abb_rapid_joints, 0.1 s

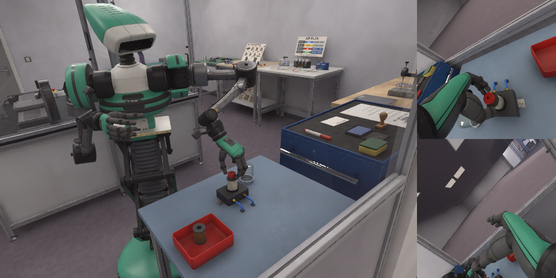R joints 7 10 -20 137 33 -47 73, 420 36 353, 16 99 -4, 98 -15 8, 96, tips 15 -12 123, 21 106 124, 4 106 125, -13 107 122, -28 104 102. L joints 95 77 -112 126 42 -80 106, 425 334 105, 1 -3 -100, -69 -72 1, 37, tips 15 -21 124, 24 -73 125, 6 -73 125, -10 -40 66, -22 -39 59. Torso joints 331. Base. Camera 1204 127 611, -90 15 -41, 20 98 -7
T_ROB_R: MoveAbsJ [7.2,9.7,-20.0,137.1,33.4,-47.2,72.8], vmax, fine, tool0;
T_ROB_R: g_MoveTo 96.0;
T_ROB_R: Set_thumb [14.9,-12.1,123.1];
T_ROB_R: Set_index [21.1,105.6,124.2];
T_ROB_R: Set_middle [4.0,106.3,125.3];
T_ROB_R: Set_ring [-12.5,106.7,121.6];
T_ROB_R: Set_little [-28.1,104.4,102.2];
T_ROB_L: MoveAbsJ [95.2,76.6,-111.8,125.7,42.1,-79.9,106.0], vmax, fine, tool0;
T_ROB_L: g_MoveTo 37.4;
T_ROB_L: Set_thumb [15.3,-20.5,124.1];
T_ROB_L: Set_index [23.9,-73.2,125.2];
T_ROB_L: Set_middle [6.4,-72.7,125.3];
T_ROB_L: Set_ring [-9.7,-40.5,65.6];
T_ROB_L: Set_little [-21.6,-39.3,59.2];
Set_torso [331.0];
Set_base [0.0,0.0,0.0];

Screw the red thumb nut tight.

T_ROB_R: MoveAbsJ [7.1,9.7,-20.1,137.1,33.5,-47.1,72.7], vmax, fine, tool0;
T_ROB_R: Set_thumb [14.9,-12.0,123.1];
T_ROB_L: MoveAbsJ [92.0,65.1,-107.3,117.3,53.4,-97.6,131.0], vmax, fine, tool0;
T_ROB_L: g_MoveTo 37.6;
T_ROB_L: Set_thumb [15.4,-20.3,124.0];
T_ROB_L: Set_index [23.9,-73.7,125.1];
T_ROB_L: Set_ring [-9.7,-40.5,65.8];
T_ROB_L: Set_little [-21.5,-38.8,59.1];
Set_base [-0.1,0.0,0.0];
